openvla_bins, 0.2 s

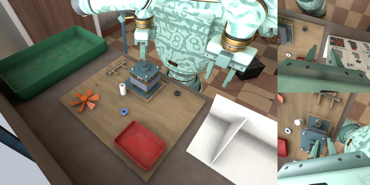R 21 -160 659, 3 65 76, 19 -75 63, 24. L 245 -43 505, 3 65 76, 76 48 -44, 46. Base. Camera 1375, -3 -65 -76

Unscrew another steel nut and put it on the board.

128 132 133 128 128 128 55 128 128 128 128 128 128 106 128 128 128
